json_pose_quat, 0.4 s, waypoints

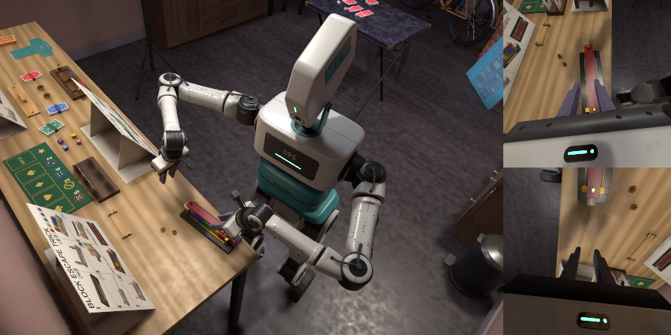R 352 -378 134, -2 -27 -96, 100 -6 0, 32. L 367 -111 110, 2 -63 -78, -100 -3 0, 36. Base. Camera 872 314 1192, -55 -34 -76, -61 79 8
{"right": {"position": [0.352, -0.378, 0.134], "rotation": [0.093, 0.723, 0.678, -0.099], "gripper": 0.032}, "left": {"position": [0.367, -0.111, 0.110], "rotation": [0.231, 0.677, -0.658, 0.237], "gripper": 0.036}, "base": [0.000, 0.000, 0.000]}

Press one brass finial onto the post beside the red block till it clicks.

{"right": {"position": [0.352, -0.379, 0.134]}, "left": {"position": [0.430, -0.199, 0.100], "rotation": [0.205, 0.740, -0.588, 0.256]}}
